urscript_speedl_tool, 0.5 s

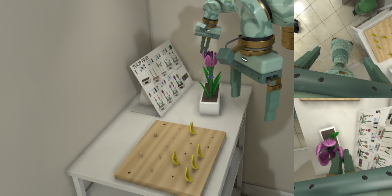R 216 498 1357, -21 98 5, -94 -21 27, 7. L 196 346 587, 0 100 0, -33 0 94, 110. Base. Camera 817, -5 47 88, 100 10 0

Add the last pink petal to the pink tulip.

speedl(in_tool([0.002, -0.008, 0.018, -0.01, 0.00, 0.02]), a=5) # right
rq_move(244) # right
speedl(in_tool([0.000, 0.000, 0.000, 0.00, 0.00, 0.00]), a=5) # left
rq_move(0) # left
set_base([0.000, 0.000, 0.000])
